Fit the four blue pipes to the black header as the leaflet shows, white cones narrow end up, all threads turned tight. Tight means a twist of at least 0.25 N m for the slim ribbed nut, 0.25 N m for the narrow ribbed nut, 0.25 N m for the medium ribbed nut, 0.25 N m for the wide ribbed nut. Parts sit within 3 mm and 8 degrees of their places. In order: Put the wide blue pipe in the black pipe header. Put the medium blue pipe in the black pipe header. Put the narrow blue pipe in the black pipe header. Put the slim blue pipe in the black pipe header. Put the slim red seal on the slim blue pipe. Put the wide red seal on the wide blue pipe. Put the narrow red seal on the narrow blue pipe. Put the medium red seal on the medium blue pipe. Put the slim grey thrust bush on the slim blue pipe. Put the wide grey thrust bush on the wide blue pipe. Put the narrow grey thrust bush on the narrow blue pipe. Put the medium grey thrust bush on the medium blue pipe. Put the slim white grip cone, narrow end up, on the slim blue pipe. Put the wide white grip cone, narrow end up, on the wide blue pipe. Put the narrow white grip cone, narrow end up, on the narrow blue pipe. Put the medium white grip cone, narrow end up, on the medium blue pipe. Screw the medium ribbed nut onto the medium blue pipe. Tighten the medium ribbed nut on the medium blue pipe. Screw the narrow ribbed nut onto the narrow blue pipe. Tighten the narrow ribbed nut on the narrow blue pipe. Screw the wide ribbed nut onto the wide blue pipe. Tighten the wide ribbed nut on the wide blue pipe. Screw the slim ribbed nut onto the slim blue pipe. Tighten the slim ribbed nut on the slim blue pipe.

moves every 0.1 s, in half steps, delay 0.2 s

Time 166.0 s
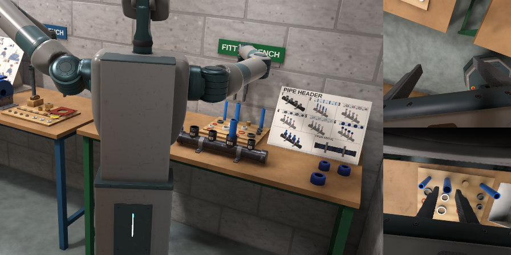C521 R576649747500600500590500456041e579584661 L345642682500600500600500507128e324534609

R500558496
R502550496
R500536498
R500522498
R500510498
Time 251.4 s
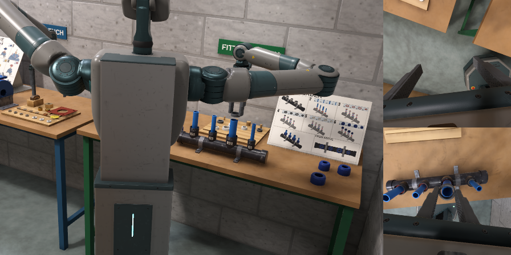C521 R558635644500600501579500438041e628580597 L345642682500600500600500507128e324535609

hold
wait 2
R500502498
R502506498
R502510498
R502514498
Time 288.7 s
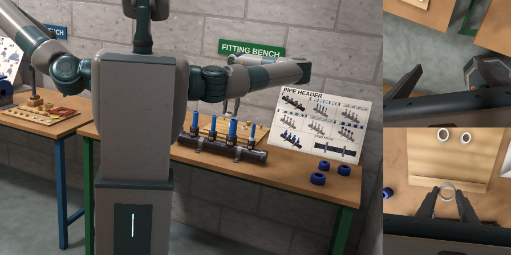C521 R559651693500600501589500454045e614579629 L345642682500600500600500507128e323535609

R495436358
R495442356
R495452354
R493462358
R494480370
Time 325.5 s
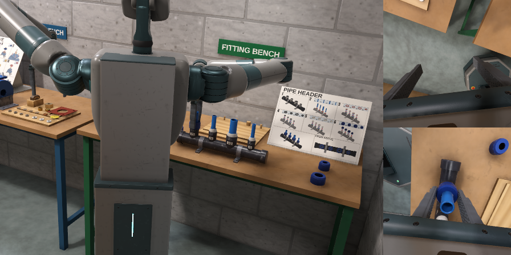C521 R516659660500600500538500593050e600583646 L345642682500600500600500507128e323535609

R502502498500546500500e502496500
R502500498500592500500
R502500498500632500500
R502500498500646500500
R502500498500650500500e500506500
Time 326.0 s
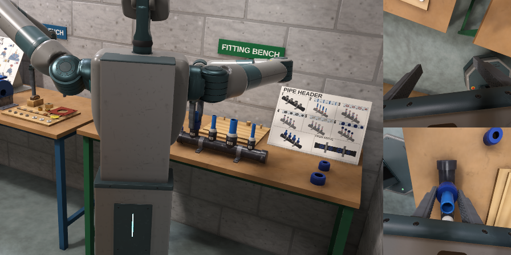C521 R516659660500600500562500579050e600583646 L345642682500600500600500507128e324535609

R500500498500650500500
R500500498502652500500
R500500498502652500500e500506502
R502500498500652500500
R502500498500652500500e500504502
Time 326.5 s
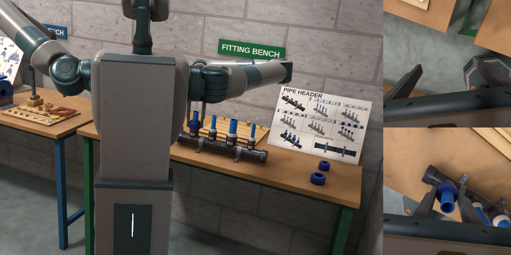C521 R516659660500600500599500487050e600584646 L345642682500600500600500507128e323535609

R502500498500652500500
R502500498500652500500e500502502
R502502498500650500500
R502502498500650500500
R502502498500650500500e496506502
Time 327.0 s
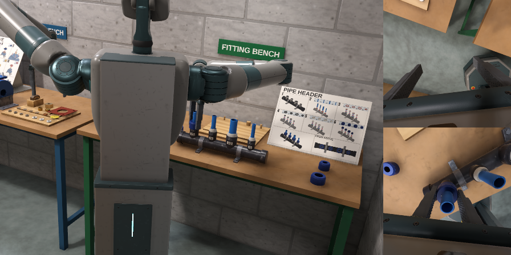C521 R516659660500600500528500404050e600585646 L345642682500600500600500507128e323535609

R502500498500652500500
R502500498500652500500
R502500498500652500500e496504502
R502500498500652500500
R502500498500652500500
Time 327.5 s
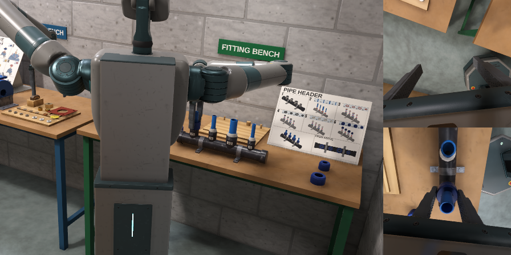C521 R516659660500600500439500420050e600586646 L345642682500600500600500507128e323535609

R502500498500652500500
R502500498500652500500e502506500
R502500498500652500500
R502500498500652500500
R502500498500650500500e502504500
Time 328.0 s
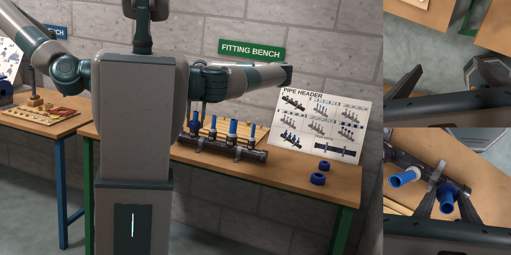C521 R516659660500600500401500513050e600587646 L345642682500600500600500507128e323535609

R502500498500650500500
R502500498500650500500
R502500498500618500500
R502500498500574500500
hold
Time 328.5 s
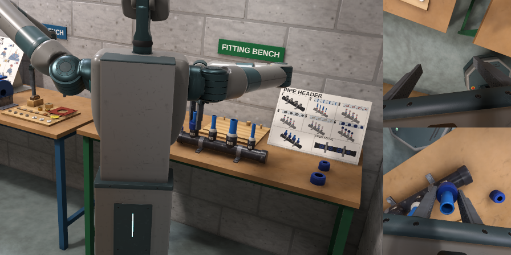C521 R516659660500600500460500592050e600588646 L345642682500600500600500507128e323535609

hold
hold
hold
R502500498500500500512
hold
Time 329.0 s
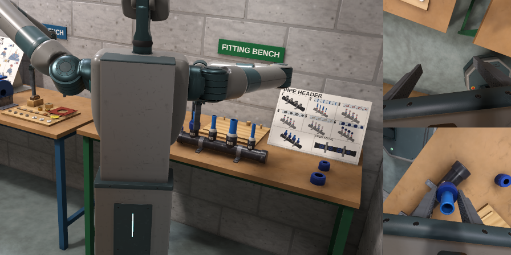C521 R516659660500600500482500598050e600589645 L345642682500600500600500507128e323535609

hold
hold
R500498498500486500500e500492502
R500498498500444500500
R500496498500400500500
R500496498500368500500e498496502
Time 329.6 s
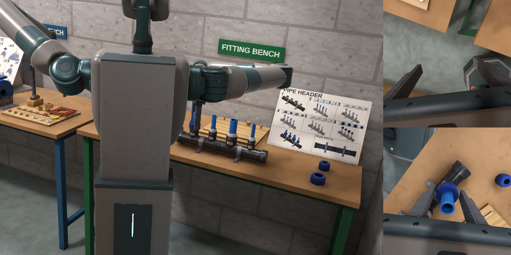C521 R517659660500600500481500598062e600589645 L345642682500600500600500507128e323535609

R500496498500354500500
R500498498500348500500e500490502
R500500498500348500500
R500498498502348500500
R500498498500348500500
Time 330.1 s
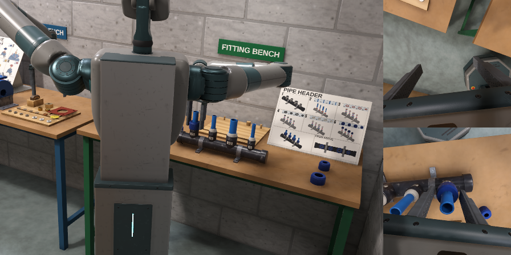C521 R516659660500600500415501552062e600588646 L345642682500600500600500507128e323535609

R502498498500346500500e502494500
R502500498500346500500
R502498498500346500500
R500498498500348500500e498494502
R500498498500348500500
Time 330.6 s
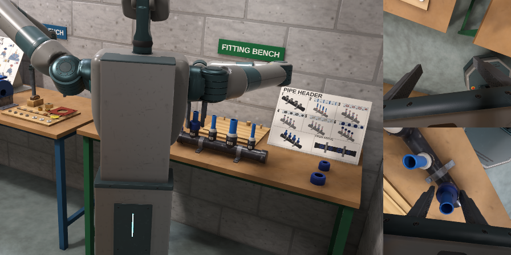C521 R516659660500600500413500451062e600586646 L345642682500600500600500507128e323535609

R500498498500348500500
R500498498500348500500e502496500
R502498498500348500500
R502500498500348500500e498494502
R502500498500346500500
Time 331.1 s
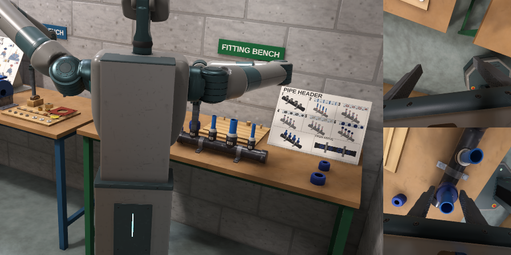C521 R516659660500600500499500400062e600586646 L345642682500600500600500507128e323535609

R500500498500346500500
R500498498500348500500e498496502
R502498498500348498500
R502498498500348498500e496490502 Le505500508
R502500498500358500460
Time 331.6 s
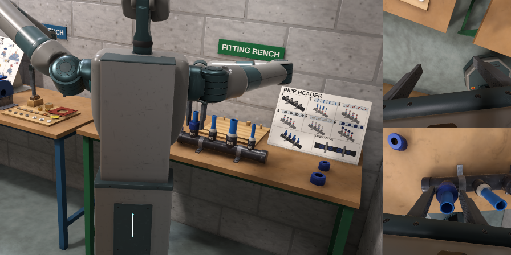C521 R516659660500600500587500450062e600585646 L345642682500600500600500507128e323535609

R500498498500398500460
R500498498500444500460
R502498498500478500490
R500498498500504500490
R500498498500550500490
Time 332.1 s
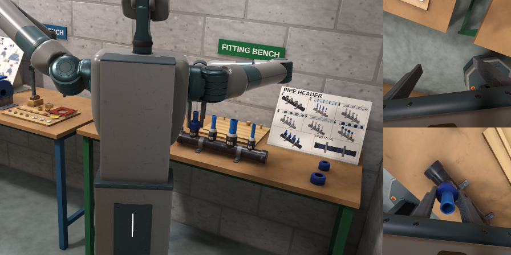C521 R516659660500600500595500532050e600584646 L345642682500600500600500507128e324535609

R500498498500596500500e498502502
R502498498500630500500
R502498498500646500500e500502502
R502498498500652500500
R502498498500654500500
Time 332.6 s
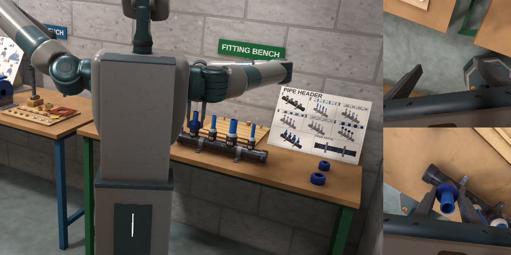C521 R516659660500600500599500485050e600585646 L345642682500600500600500507128e324534609

R502498498500654500500e500502502
R502498498500652500500
R502498498500652500500
R502498498500652500500e502504500
R502498498500654500500
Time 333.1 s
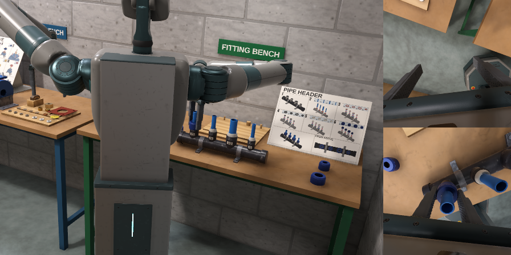C521 R516659660500600500545500411050e600585646 L345642682500600500600500507128e324535609

R502498498500654500500
R502498498500654500500e502504500
R502498498500654500500
R502498498500652500500
R502498496500652500500e500506500
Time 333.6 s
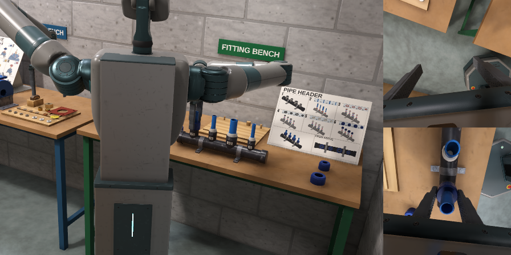C521 R516660660500600500444500417050e600587646 L345642682500600500600500507128e324535609

R502498496500652500500
R502498496500654500500e502500500
R502498496500654500500
R502498496500654500500
R502498496500652500500
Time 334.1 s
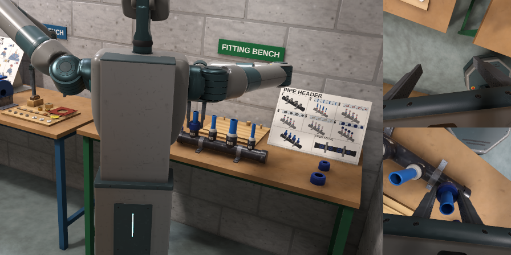C521 R516660660500600500400500508050e600588646 L345642682500600500600500507128e324534609

R502498496500652500500e500506500
R500498496500646500500
R500498498500606500500
R500498498500562500500
hold
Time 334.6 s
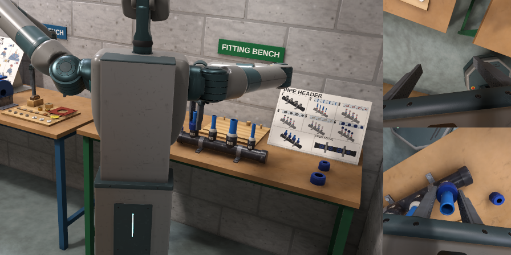C521 R516660660500600500466500594050e600589645 L345642682500600500600500507128e324534609

hold
hold
hold
R500498498500500500512
hold
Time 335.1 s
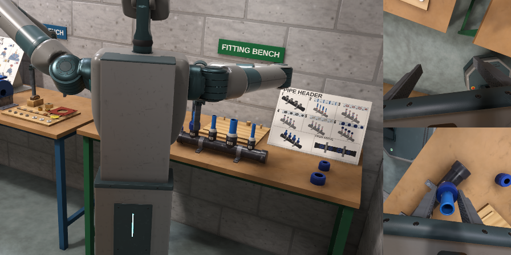C521 R516660660500600500483500599050e600589645 L345642682500600500600500507128e324534609

hold
hold
R502498498500474500500
R502498498500430500500e498494502
R502498498500386500500
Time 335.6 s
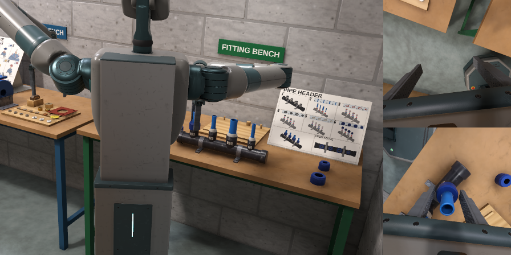C521 R516660660500600500483500598062e600589646 L345642682500600500600500507128e324534609

R500498498500362500500
R500498498500352500500e500490502
R502498498500348500500
R502500498500346500500
R502500498500346500500
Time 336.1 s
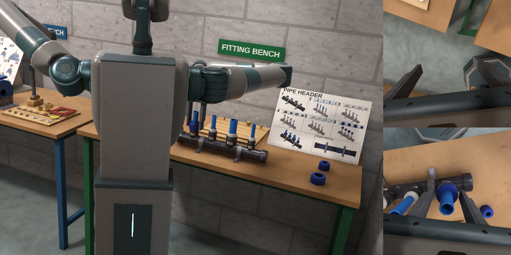C521 R516660660500600500417500556062e600588646 L345642682500600500600500507128e324535609

R500500498500346500500e498496502
R500498498500348500500
R500498498500348500500
R500498498500348500500e500492502
R502498498500346500500
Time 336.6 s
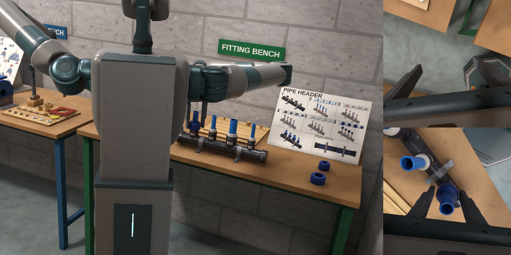C521 R516660660501600500411500455062e600587646 L345642682500600500600500507128e324534609

R502498498500346500500
R500498498500346500500e500492502
R500498498500348500500
R500498498500348500500
R502500498500348500500
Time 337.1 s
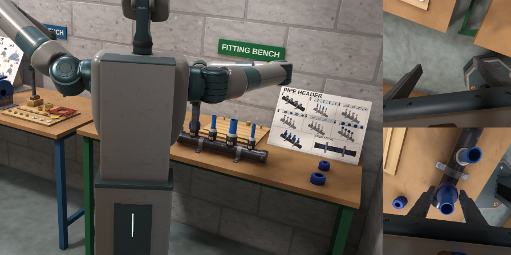C521 R516660660500600500495500400062e600586646 L345642682500600500600500507128e324535609

R502500498500346500500e500498500
R502500498500346500500
R502498498500346500500e496490500
R500498498500348500500
R500498498500348500500
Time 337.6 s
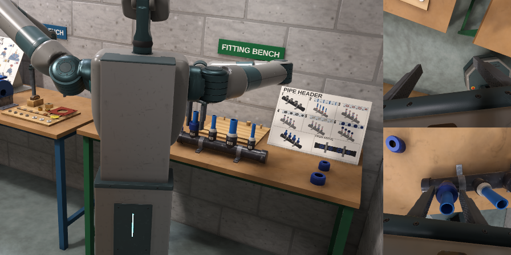C521 R516660660500600500585500447062e600585646 L345642682500600500600500507128e324535609

R500498498500368500460
R500498498500412500460
R502498498500456500460
R502498498500484500490
R502498498500518500490e494494502
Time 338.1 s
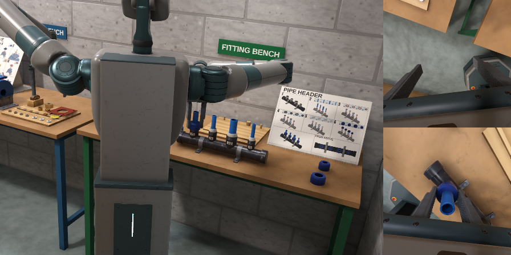C521 R516660660500600500595500531050e600584646 L345642682500600500600500507128e324535609

R502498498500564500490
R502498498500608500500
R502498498500636500500e500504500
R502498498500648500500
R502498498500652500500
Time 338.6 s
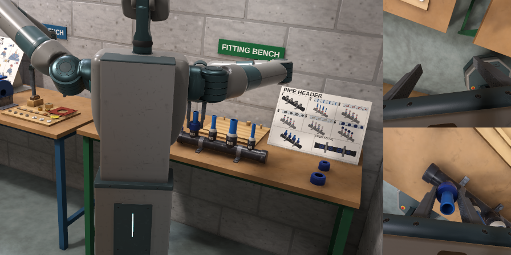C521 R516660660500600500600500499050e600584646 L345642682500600500600500507128e324535609

R502498498500654500500e498504502
R502498498500654500500
R502500498500654500500
R502500498500654500500e498504502
R502500498500652500500
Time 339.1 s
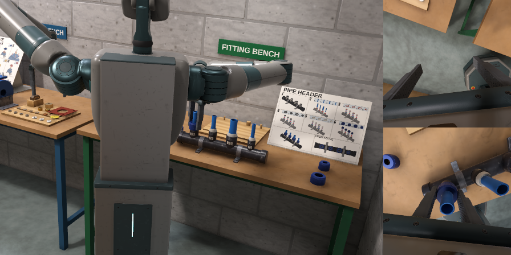C521 R516660660500600500549500413050e600585646 L345642682500600500600500507128e324535609

R502500498500652500500
R502500498500652500500e498506502
R502500498500654500500
R502498498500654500500
R502498498500654502500e500508498
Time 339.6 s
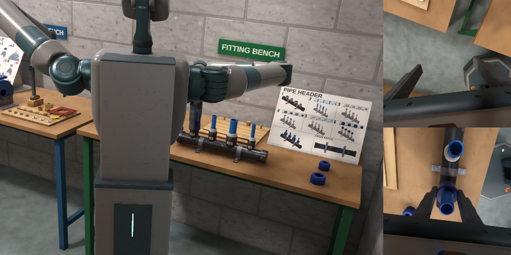C521 R516660660500600500448500414050e600587646 L345642682500600500600500507128e324535609

R502498498500654502500
R502498498500652500500e502500500
R502498496500652500500
R502498496500652500500
R502498498500654500500
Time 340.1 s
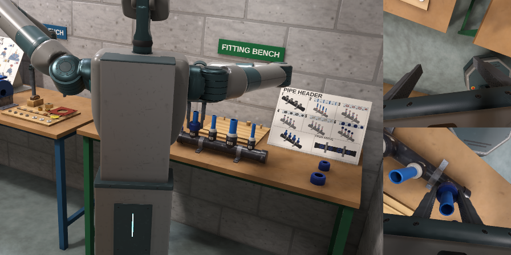C521 R516660660500600500400500503050e600588646 L345642682500600500600500507128e324534609

R502498498502654500500e502504500
R502498498502654500500
R502498498502636500500
R500498498502592500500
R500498498502548500500
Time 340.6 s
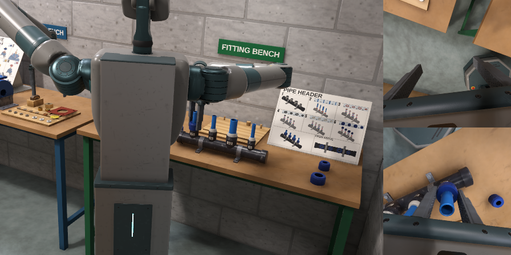C521 R516660660500600500454501589050e600589646 L345642682500600500600500507128e324535609

hold
hold
hold
R500498498502500500512
hold
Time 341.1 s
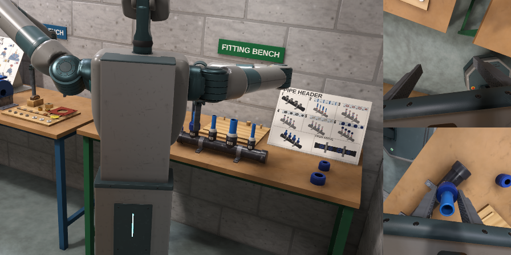C521 R516660660500600499482501598050e600590646 L345642682500600500600500507128e324535609

hold
hold
R502500498500498500500
R502498498500462500500
R502498498500416500500e502492500
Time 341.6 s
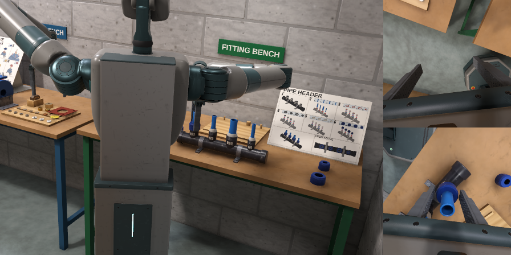C521 R516660660500600500482500598062e600590646 L345642682500600500600500507128e324535609

R502498498500376500500
R500498498500358500500
R500498498500350500500e498494502
R500498498500348500500
R502498498500348500500
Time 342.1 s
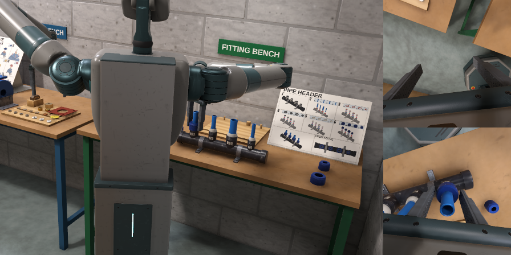C521 R516660660500600500426500567062e600589646 L345642682500600500600500507128e324535609

R502500498500348500500e502496500
R502500498500348500500
R500498498500346500500e500490502
R500498498500346500500
R500498498500346500500
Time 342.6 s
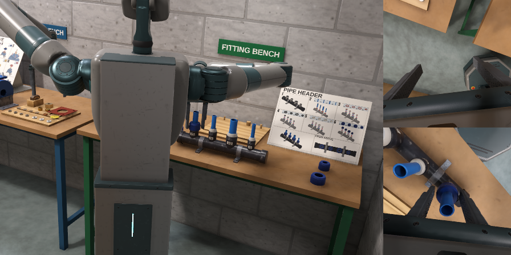C521 R516660660500600500405500469062e600588646 L345642682500600500600500507128e324535609

R500500498500348500500e500492502
R502500498500348500500
R502498498500348500500
R502498498500348500500
R500498498500348500500e498496502
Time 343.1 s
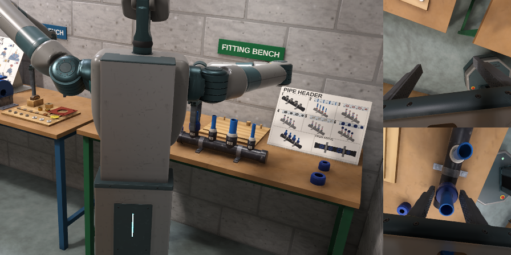C521 R516660660500600500480500402062e600586646 L345642682500600500600500507128e324535609

R500498498500348500500
R500498500500346500500e498490504
R502498498500346500500
R502500498500346500500
R502498498500348500500e498496502
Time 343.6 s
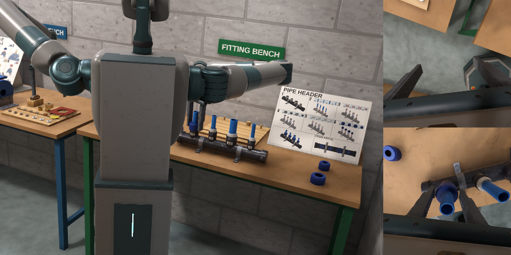C521 R516660660500600500576500435062e600585646 L345642682500600500600500507128e324535609

R500498498500350500460
R500498498500382500460
R500500498500426500460
R502500498500466500490
R502500498500490500490
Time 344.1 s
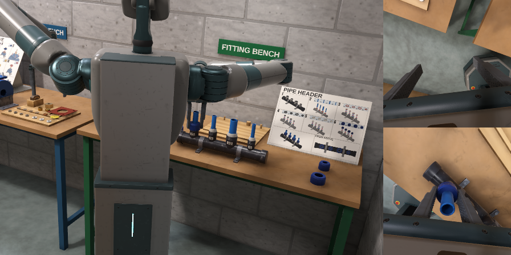C521 R516660660500600500597500526049e600584646 L345642682500600500600500507128e324534609

R502500498500530500490e496496502 Le504502506
R502500498500578500500
R502500498500618500500
R502500498500640500500e498506502
R502500498500648500500
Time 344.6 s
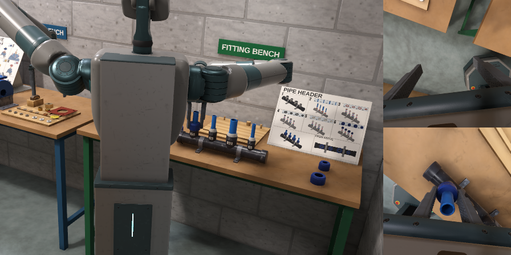C521 R516660660500600500599500512049e600584646 L345642682500600500600500507128e324534609

R502500498500650500500
R502500498500650500500e498504502
R502500498500650500500
R502500498500650500500
R502500498500652500500e496508502
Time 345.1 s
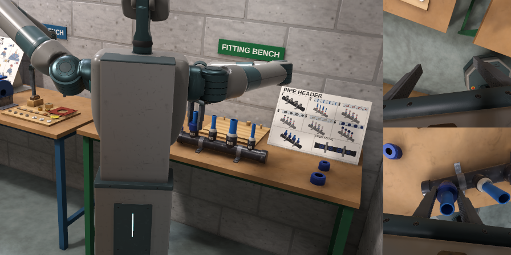C521 R516660660500600500554500416049e600585646 L345642682500600500600500507128e324534609

R502500498500652500500
R502500498500652500500e498504502
R502500498500650500500
R502500498500650500500
R502500498500650500500e502508500
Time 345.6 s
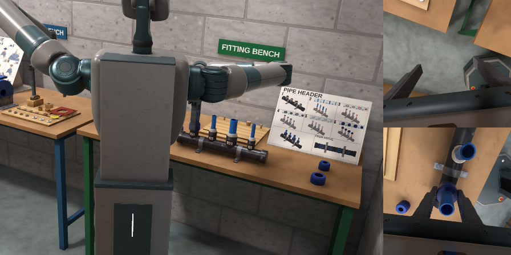C521 R516660660500600500455500411049e600587646 L345642682500600500600500507128e324534609

R502500498500650502500
R502500498500650502500e502502498
R502500496500652502500
R502500496500652502500
R502500496500652502500
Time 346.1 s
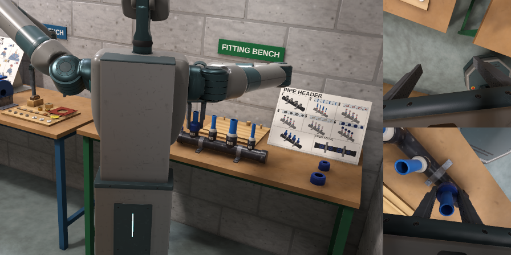C521 R516661660500600500400500494049e600588646 L345642682500600500600500507128e324534609

R502500496500650500500e500508500
R502500496500636500500
R502500498502616500500
R500500498502582500500
R502498498500552500490
